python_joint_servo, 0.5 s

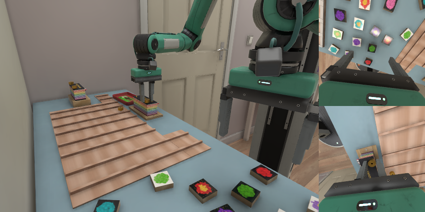R joints -19 31 0 113 29 -90 119, 342 -392 75, 0 0 -100, 96 -29 0, 27. L joints 38 23 -66 97 44 -94 62, 496 67 138, 0 0 -100, 0 -100 0, 110. Torso joints 871. Base. Camera 816 143 304, -67 -66 -34, -70 71 0
right.servo_j([-0.338, 0.550, -0.003, 1.975, 0.513, -1.579, 2.073])
right.gripper.move(0.027)
left.servo_j([0.666, 0.397, -1.146, 1.697, 0.761, -1.640, 1.085])
left.gripper.move(0.110)
torso.move(0.871)
base.move(0.000, 0.000, 0.000)

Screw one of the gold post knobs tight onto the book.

right.servo_j([-0.267, 0.870, -0.298, 1.971, 0.685, -1.385, 1.191])
right.gripper.move(0.034)
